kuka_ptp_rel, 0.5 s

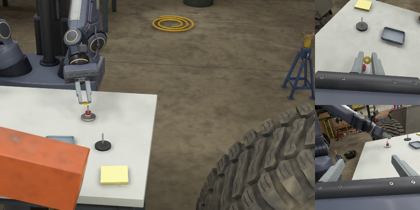R joints 17 34 7 95 57 87 59, 459 -98 132, -11 99 -7, 99 10 -13, 110. L joints -46 24 -51 115 74 -15 115, 559 273 76, 76 26 -60, 32 -95 0, 18. Torso joints 405. Camera 1996 573 866, -87 -4 -48, -6 100 3

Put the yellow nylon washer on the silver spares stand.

L: PTP_REL {A1 2.60, A2 -1.56, A3 2.35, A4 2.05, A5 -6.91, A6 -1.38, A7 5.43}
L: GRIP(15.9)
